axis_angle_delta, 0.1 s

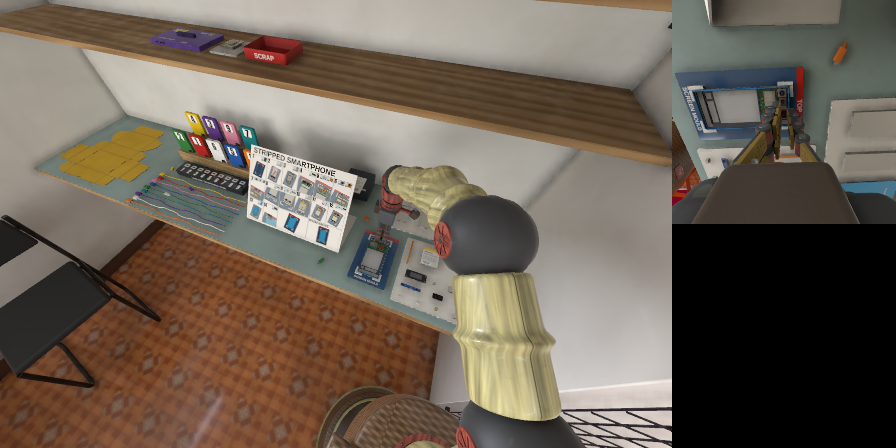R 584 358 856, 0 1 -100, 99 14 0, 8. Camera 42 235 1613, 52 31 -79, 52 -86 0

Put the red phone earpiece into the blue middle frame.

position: 0.1 0.0 -0.3; rotation: -0.05 0.08 1.00 0.1; gripper: 0.6
